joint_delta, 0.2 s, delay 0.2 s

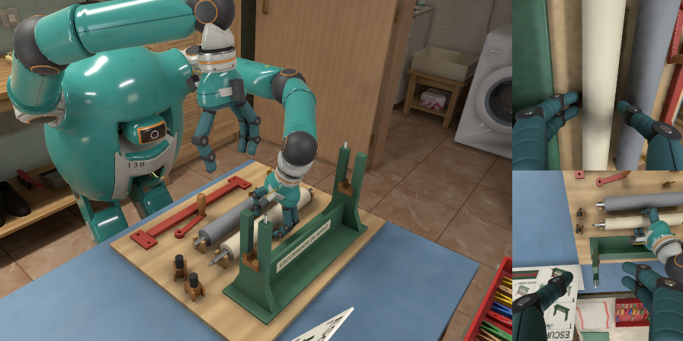R joints 148 43 -101 56 -59 94 125, 608 -94 315, 16 1 -99, -9 100 -1, 70, tips 0 -44 145, 12 43 147, -12 43 147. L joints 111 38 -80 63 -72 97 -125, 549 78 43, -29 -2 -96, -95 -10 30, 54, tips 0 36 146, 12 -35 146, -12 -35 146. Torso joints 408. Base. Camera 1087 -497 671, -61 59 -53, 69 73 3

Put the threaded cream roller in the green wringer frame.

R500500500500500500500501t500500500i500500500m500500500 L498500500501499498500487t500494500i500505500m500505500
